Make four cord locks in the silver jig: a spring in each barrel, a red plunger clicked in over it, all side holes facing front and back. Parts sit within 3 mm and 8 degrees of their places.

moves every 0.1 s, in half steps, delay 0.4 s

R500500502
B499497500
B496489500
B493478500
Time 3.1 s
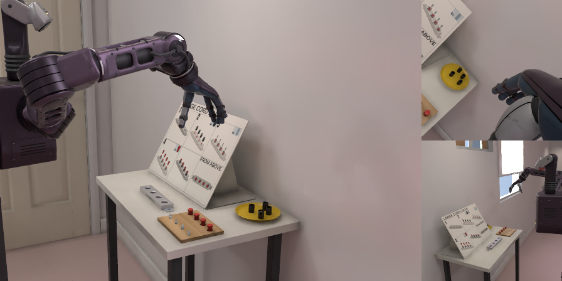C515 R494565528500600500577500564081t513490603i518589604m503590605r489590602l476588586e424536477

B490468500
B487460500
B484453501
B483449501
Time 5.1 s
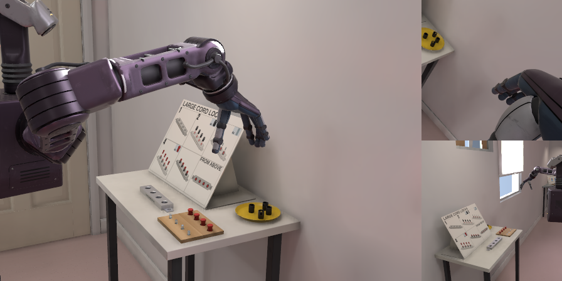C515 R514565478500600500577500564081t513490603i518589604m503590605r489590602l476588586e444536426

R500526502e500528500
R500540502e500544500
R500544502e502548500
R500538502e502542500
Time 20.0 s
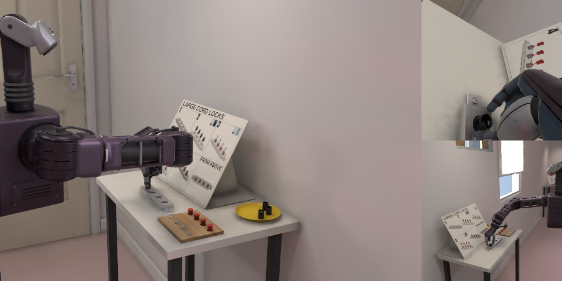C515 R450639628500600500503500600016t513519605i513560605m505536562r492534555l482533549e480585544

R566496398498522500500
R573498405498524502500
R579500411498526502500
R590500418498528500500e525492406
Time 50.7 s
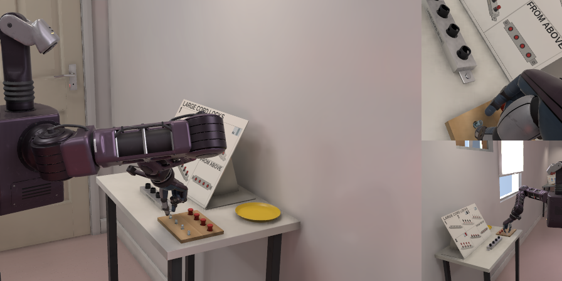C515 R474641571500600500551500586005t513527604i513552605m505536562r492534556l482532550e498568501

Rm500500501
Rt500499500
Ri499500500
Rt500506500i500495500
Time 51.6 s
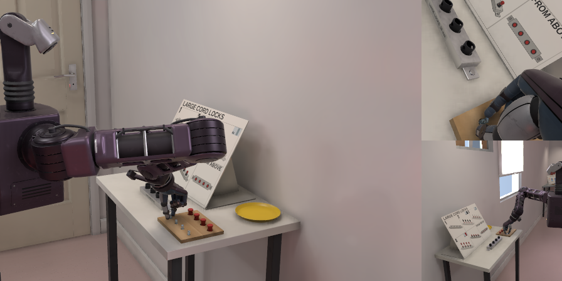C515 R473643571500600500551500586000t513530605i513549606m505536562r492534555l482533550e498569502

R498496500i500497498m500500498r500500498
R498488500i500498498m500500498l500501498
R496472506m500500498
R493456514e493464510
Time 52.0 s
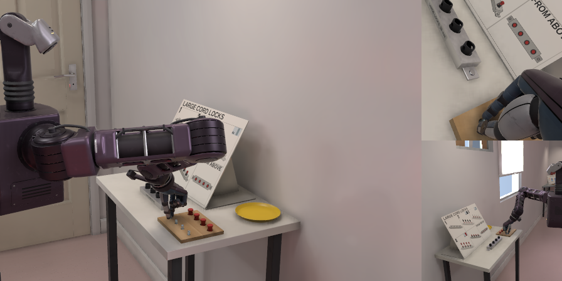C515 R473643571500600500551500586000t513531605i514546606m505536562r492534555l482533550e498569502

R481452539e489460535
R469460570e481470573
R459474595e473480598
R454486607e466492608
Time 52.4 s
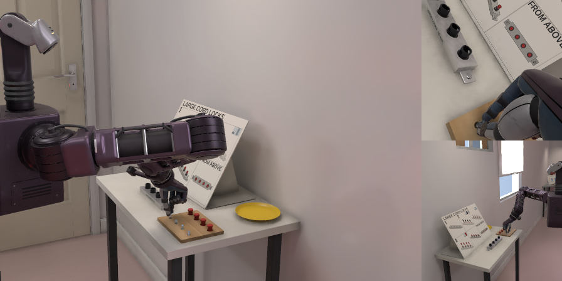C515 R473638572500600500551500586000t512529605i514545606m505536560r492534553l482534548e497566502

R450496609e460500605
R450500609e455508601
R452500609e449514595
R452500611e443516590
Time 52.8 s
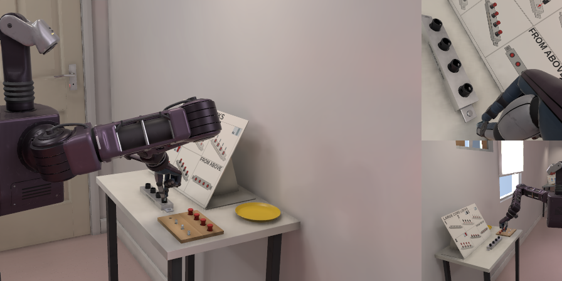C515 R466632589500600499551500586000t512529605i514544606m505536559r492534553l482534548e492561519

R454502605e438520586
R455504599t502505498i500500499r500501499e443532572
R464510578e456552555
R478518549e478558528
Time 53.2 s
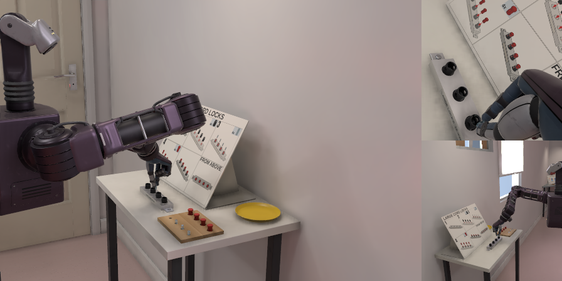C515 R457632611500600499551501586000t512529605i514544606m505536559r492534553l482534548e482563539

R492524522e493556512
R498524506e502542500
R500518500e504524498
Re502510498
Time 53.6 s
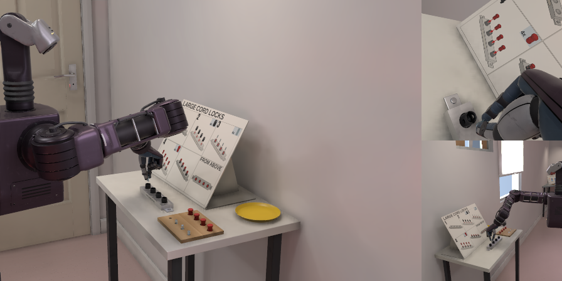C515 R450634627500600499551501586000t514530605i514544606m505536559r492535553l482534548e473571551

R498502500
hold
hold
Rt500502500
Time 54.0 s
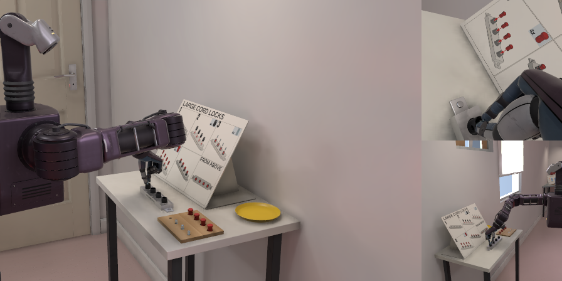C515 R450638628500600500551500586000t514529605i514544606m505536559r492535553l482534548e473577551

Rt500499500
Rt500498500i500502501
Rt500497500i499505501
Rt500492499i498516500m500500501r500500501
Rt500492499i499514499m500500502l500500501
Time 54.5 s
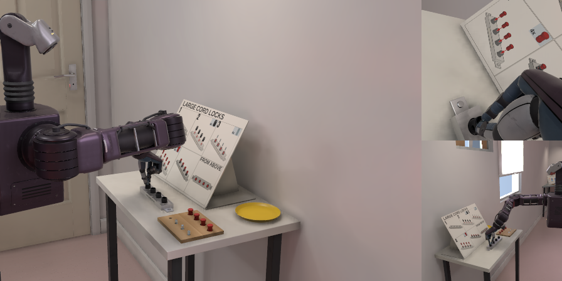C515 R450638628500600500551500586000t513529605i514544606m505536559r492535553l482534548e473577551

Rt499497500i499508499m500500502r500500502
Rt500502500i500502499l501499502
R498494500t500503500i500499500m500500501l500500501
R498484500t500502500r500499501l500500501e504500496
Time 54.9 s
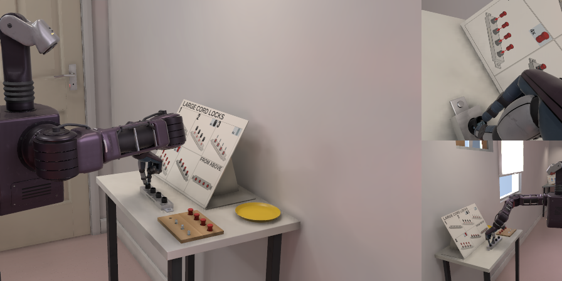C515 R450638628500600500551500586009t513523605i513552607m505536560r492534553l482534548e473577551

R505478484e517498485
R517478459
R529484432
R539490411
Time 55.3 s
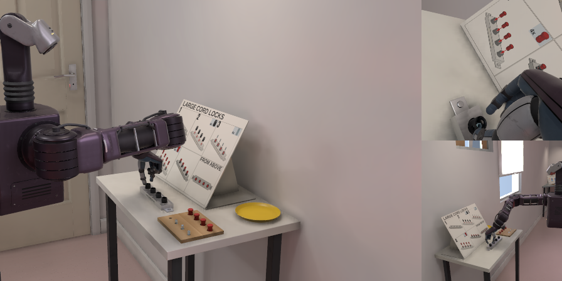C515 R450637628500600500551500586011t513523604i513556605m505536562r492534555l482533550e473577551

R541496401e560482420
R543498399e554474416
R544500397e549478411
R543500399e545486405
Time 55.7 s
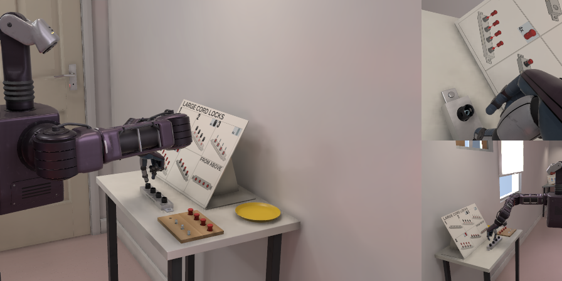C515 R454633619500600500551500586010t513523604i513556605m505536562r492534555l482533550e482575541

R542500397e539494399
R541500399e534496394
R541500399e526500388
R543502399e519498381
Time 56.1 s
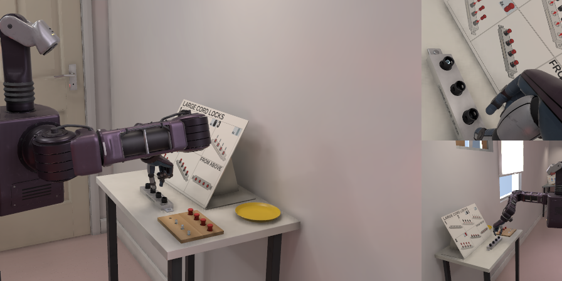C515 R463633599501600501551499586010t513523604i513556605m505536562r492534555l482533550e493572523

R539508405e510502384
R534514418e501508402
R522522441e499514426
R512524469e499518458
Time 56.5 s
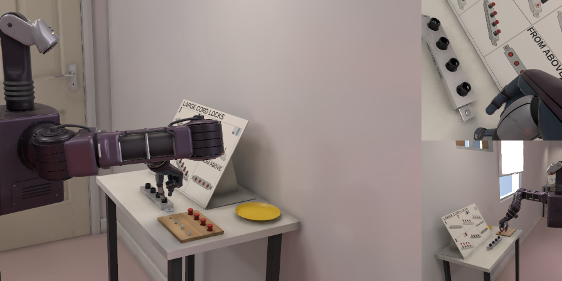C515 R472633578500600500551499586010t513523604i513556605m505536562r492534555l482533550e498572501

R503520488e499512486
R500510498
hold
hold
